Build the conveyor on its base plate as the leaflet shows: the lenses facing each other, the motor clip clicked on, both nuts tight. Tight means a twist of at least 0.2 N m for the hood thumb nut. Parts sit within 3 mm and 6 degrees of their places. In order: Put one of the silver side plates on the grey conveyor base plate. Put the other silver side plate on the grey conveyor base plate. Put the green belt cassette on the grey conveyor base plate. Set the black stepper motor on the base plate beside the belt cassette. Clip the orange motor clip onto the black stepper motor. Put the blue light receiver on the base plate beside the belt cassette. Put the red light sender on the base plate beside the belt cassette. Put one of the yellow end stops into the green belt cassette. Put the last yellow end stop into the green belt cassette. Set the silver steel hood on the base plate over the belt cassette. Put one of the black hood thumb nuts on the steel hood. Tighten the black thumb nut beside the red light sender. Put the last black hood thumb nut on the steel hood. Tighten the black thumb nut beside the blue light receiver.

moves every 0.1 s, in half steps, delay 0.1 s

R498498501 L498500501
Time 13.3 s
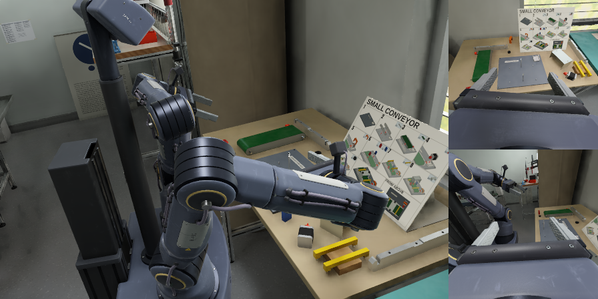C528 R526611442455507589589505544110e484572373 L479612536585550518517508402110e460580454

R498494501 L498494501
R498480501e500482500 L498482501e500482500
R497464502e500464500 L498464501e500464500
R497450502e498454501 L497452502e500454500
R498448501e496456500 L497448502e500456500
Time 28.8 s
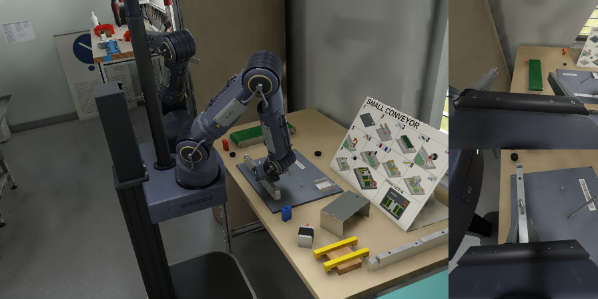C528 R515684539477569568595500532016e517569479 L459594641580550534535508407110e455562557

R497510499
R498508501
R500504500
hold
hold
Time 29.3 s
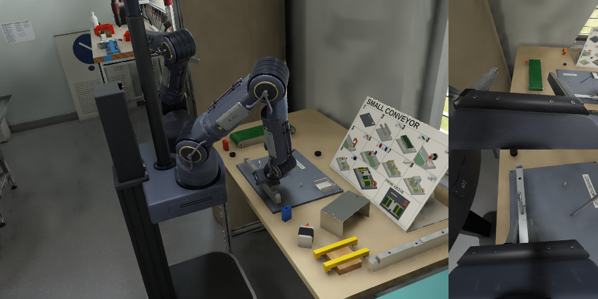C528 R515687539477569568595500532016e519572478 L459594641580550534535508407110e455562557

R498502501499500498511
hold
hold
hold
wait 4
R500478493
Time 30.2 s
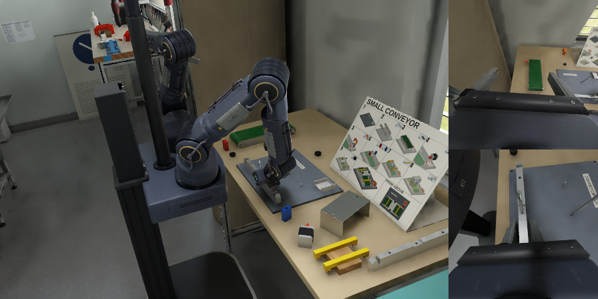C528 R515688539477570568595500532027e519572478 L459594641580550534535508407110e455562557

R503456486500502500515
R511446476500504500500
R522450467498508501500
R543460452497520499500
R562470437496530498500
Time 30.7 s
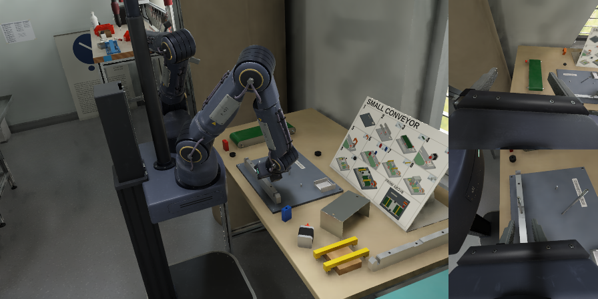C528 R518678534479570568596500529042e510563479 L459594642580550534535508407110e455562557

R573476428494536499500
R578478428494536499500
R576478426496536500500
R573478428496536500500
R573478428496538500500
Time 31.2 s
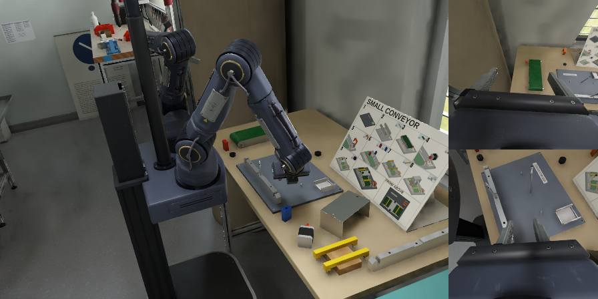C528 R537671515501573568600500499042e502559477 L459594641580550534535508407110e455562557

R575478427493538500500
R574480426493536500500
R570484428496536500500
R572492427497536502500
R575498424494538501500
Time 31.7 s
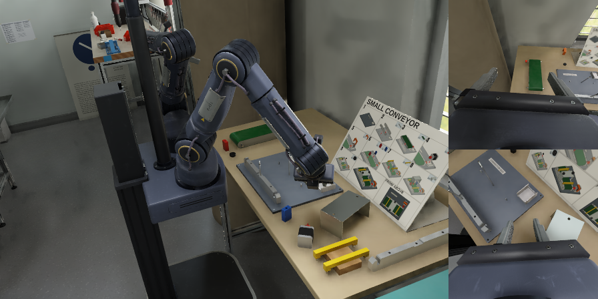C528 R559666494524576560593500462042e502559476 L459594641580550534535508407110e455562557

R574504426494538501500
R570510428494536501500
R569518426495536503500e533530484
R573520424497538502500
R572522422497538502500
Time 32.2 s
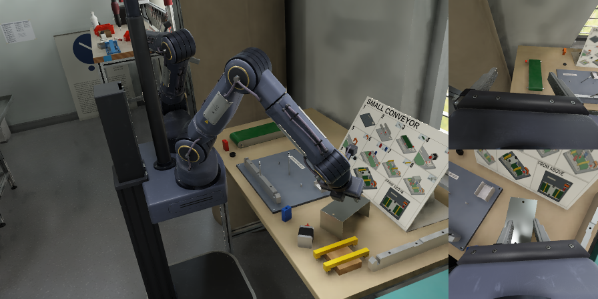C528 R577669475538580547577501437042e508564474 L459594641580550534535508407110e455562557

R570522423495536503500
R570522423495536503500
R571522425497538502500
R566522428497536502500
R561520431497534502500
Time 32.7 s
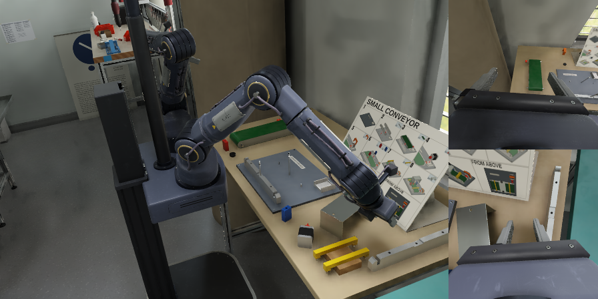C528 R596675455548582530552501415042e519576472 L459594641580550534535508407110e455561557

R545514448497526502500
R531508466498518501500
R515502483498510501500
hold
hold
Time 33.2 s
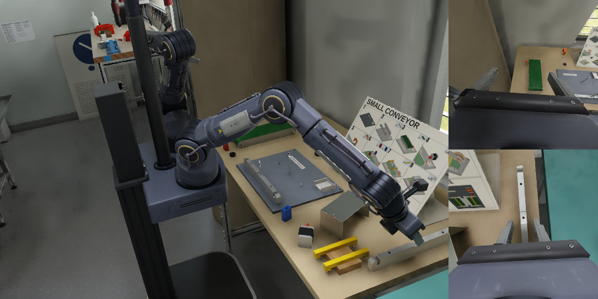C528 R607679442551584518533500406042e527585472 L459594641580550534535508407110e455561557

hold
hold
hold
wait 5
R505514504
R511530507
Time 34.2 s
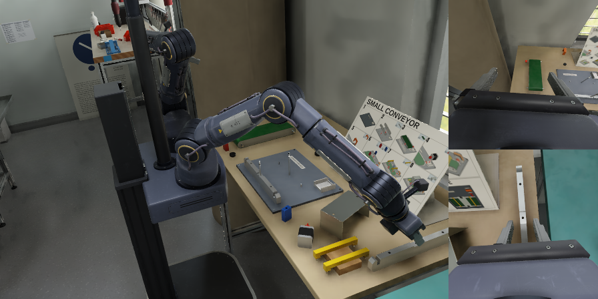C528 R607679442551584518533500406042e526585472 L459594641579550534535508407110e455561557

R515542509
R517544508
R514540508
R511530507
R505516504
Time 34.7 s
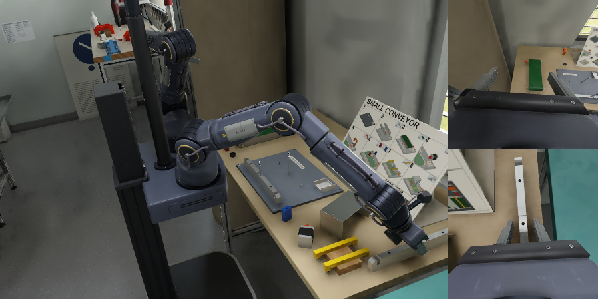C528 R612691444551584518533500406042e531595471 L459594641579550534535508407110e455561557

hold
hold
R498496501500498500460
R498498501500498500460
R498498501499500498460
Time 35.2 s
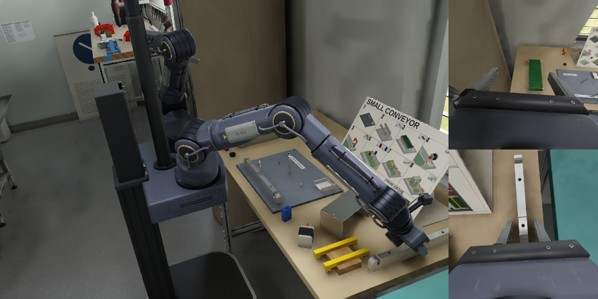C528 R613692444551584518534500406041e532596471 L459594641580550534535508407110e455561557

R497498502499500498466
hold
hold
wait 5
R493474500
R483450496500496500500
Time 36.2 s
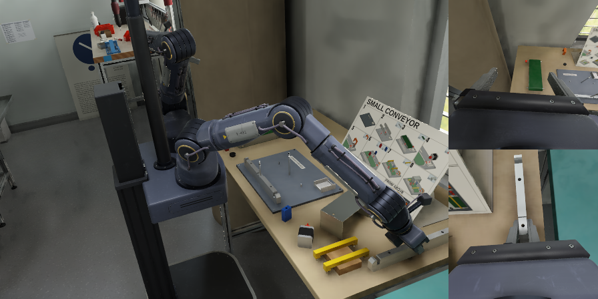C528 R613692444552584518534500406016e531595471 L459594641579550534535508407110e455561557

R459434491501490497500
R428434486502482499500
R407436480500478500500
R401440484499476498500
R402448514501470497500
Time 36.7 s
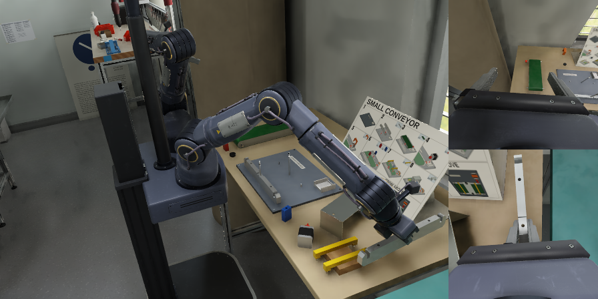C528 R599678441549584524544500410016e522582469 L459594641579550534535508407110e455561557

R414456547502466499500
R433468582500464500500
R448478606500462500500
R457482616502462499500
R458484614502462499500
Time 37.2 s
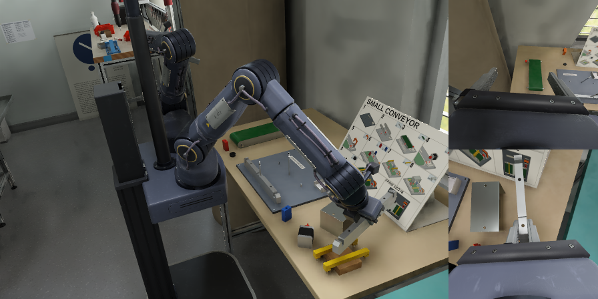C528 R579669455540583538569499428016e510568471 L459594641579550535536508407110e455561557

R458484614501464497500
R458484614501464497500
R456482615502462499500
R457482612500462500500
R457484612500464500500
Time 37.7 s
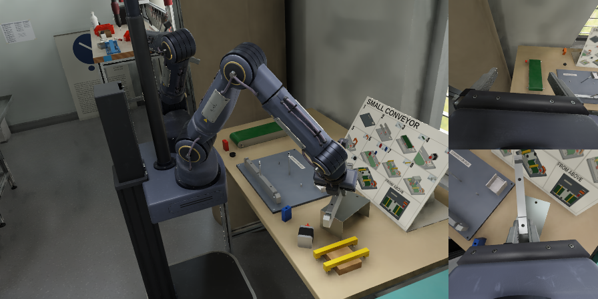C528 R568666485526583549589498455016e504560477 L459594641579550534536508407110e455561557

R455484613502464499500
R455484613502462499500
R456484608502464499500
R456484608502464499500
R455484609502464499500
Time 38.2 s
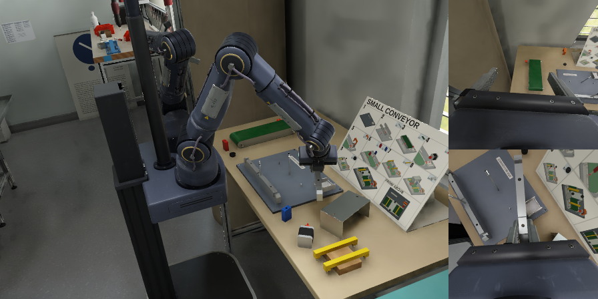C528 R556663517507583556600498490016e501555484 L459594641579550534536508407110e455561557

R455484609502464499500
R456484608502466499500
R457484605502466499500
R460486598500468500500
R471496570500476500500
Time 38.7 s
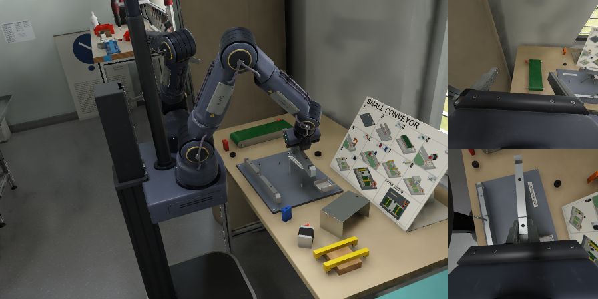C528 R546660543491582556598497520016e503554490 L459594641579550534536508407110e455561557

R481506545503484501500
R490506518503494501500
hold
hold
hold
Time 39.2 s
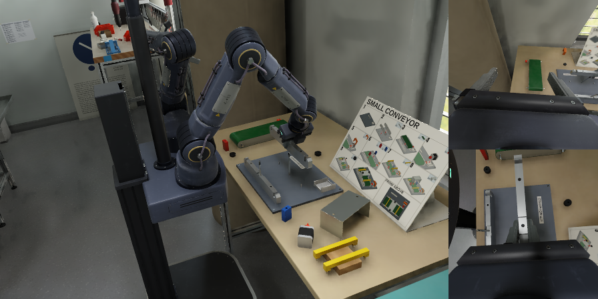C528 R542661554483582555595498532016e507555494 L459594642579550534535508407110e455561557

hold
hold
hold
R499496498
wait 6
R497496502
R495498503501500497500
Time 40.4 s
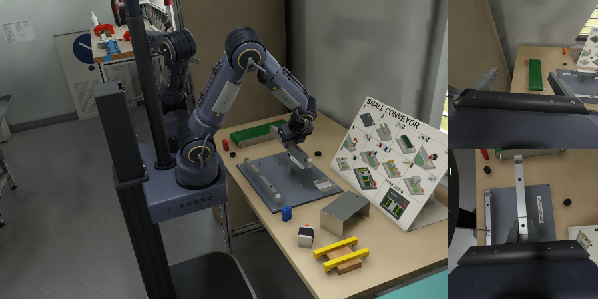C528 R542661554484582555595498532016e507555494 L459594642579550534535508407110e455561557

R494506501
R496514500
R497516499
R497516499
R497516499
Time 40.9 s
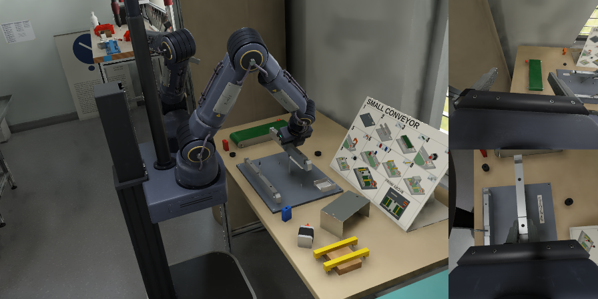C528 R541664554484582555595497532016e508556494 L459594642579550534535508407110e455561557

R497516499
R497516499
R497516499
R497518499497498502500
R498522501495498503500
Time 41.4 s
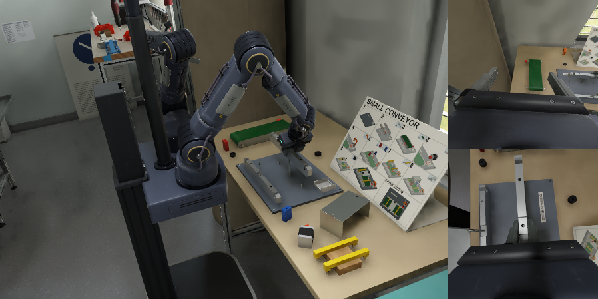C528 R542670554485582555595496532016e512559494 L459594642579550534535508407110e455561557

R498530501495500503500
R498538501
R498544501
R498544501
R497538499
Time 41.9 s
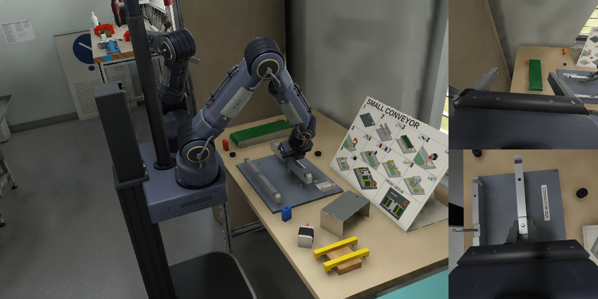C528 R542680554483583552595499532016e520564497 L459594642580550534535508407110e455561557

R497532499
R497522499
R498514501
R498510501
R498508501
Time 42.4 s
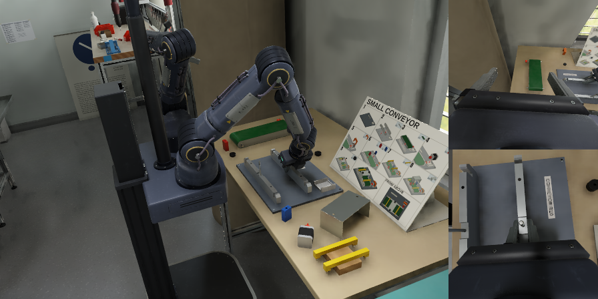C528 R542688554483584552595499532016e525570497 L459594642579550534535508407110e455561557

hold
hold
R498502501500500500526
hold
hold
hold
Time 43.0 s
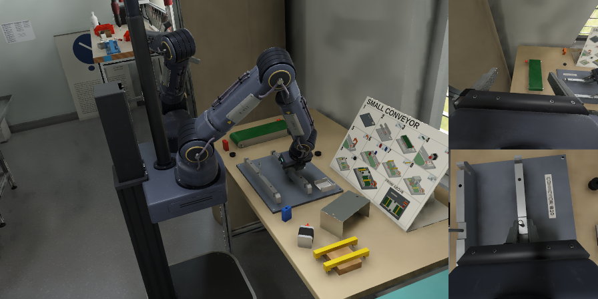C528 R542689554483584552595500532020e526571497 L459594642580550534535508407110e455561557

hold
hold
hold
hold
R499476494 L504522507499502506500
R501454490499498498540 L513546513495502510500
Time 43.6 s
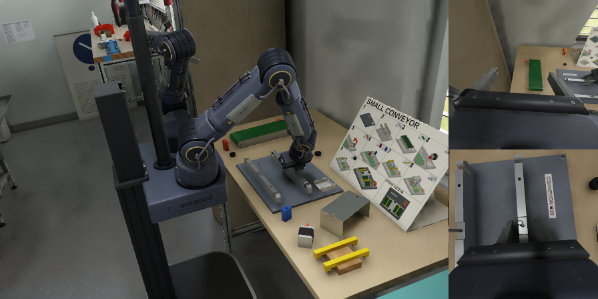C528 R542689554483583552595500532042e527572497 L459594642579550534535508407110e455561557

R499444503496492498540 L523570521492504517500
R495452522494484499540 L530586526492506521500e514488529
R489464547491474496540 L532596529490506522500e516482537
R485480563488468496540 L532598529489504524500e513478544
R483486574489464493540 L532600529489504524500e509474551
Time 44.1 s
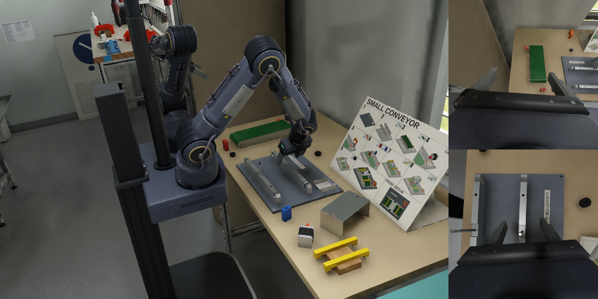C528 R541678560478586545589499545078e519563502 L467615648571566526530506405110e458558563

R482488573489464493500 L532600529490504525500e507472560
R484488572490464492500 L531596528490504525500e504470571
R486486572490464492500 L531596528489504524500e503468583
R486488572489464490500 L531594528489502521500e481464594
R485486573491464489500 L528586525489502521500e452460608
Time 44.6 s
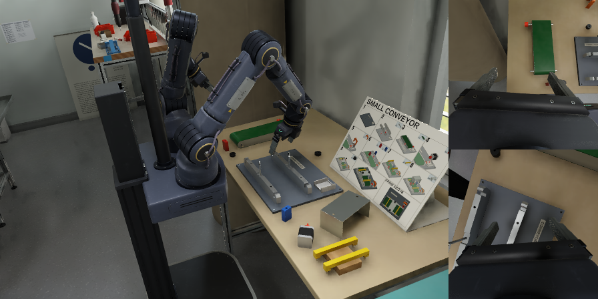C528 R537675579472592527569500572110e519563521 L476642655555582516524502403110e459550581

R484486572494464490500 L522564519493502516500e441466598
R485486571494464490500 L516544514496502512500e450478578
R489488568493464488500 L506520506e474492542
R491486572494464487500 L501504502
R490486570497464488500
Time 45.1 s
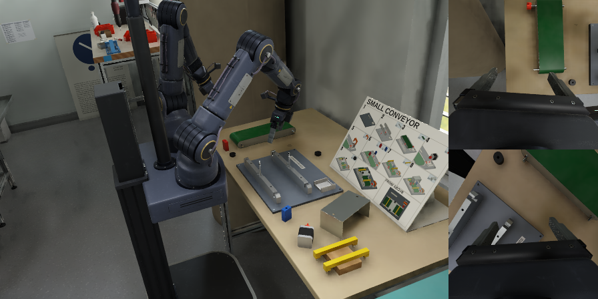C528 R534672599475596511541500591110e516566539 L481655659546588510523500403110e448543603

R490488570497464488500
R487488574497464488500
R487486574499464487500
R490486575499464487500
R492486574500464486500
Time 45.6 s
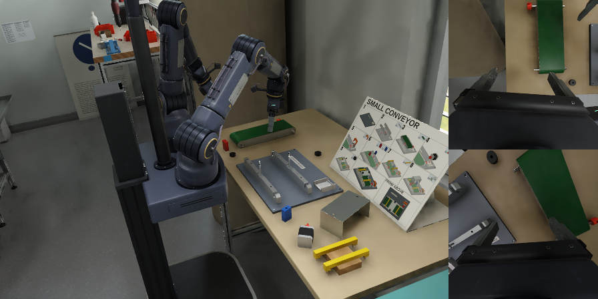C528 R532668618484599501509500600110e511572554 L481655659546588511523500403110e448543603

R491486572500464486500
R489486573501464487500
R491486572503466486500
R492488566504468488500
R493490554504474491500
